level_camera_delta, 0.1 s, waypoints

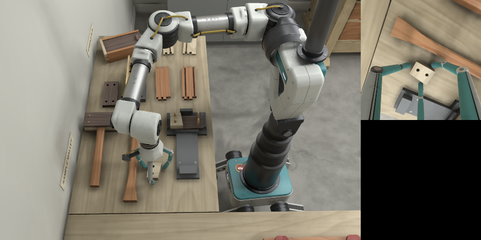R -98 1109 541, 0 100 0, 5 0 100, 66, tips 0 -39 199, 35 20 200, -34 19 200. Camera 1125, 0 83 57, 100 1 0

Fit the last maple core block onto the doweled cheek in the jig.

R500500500500500500488t500506500i490495500m509495500
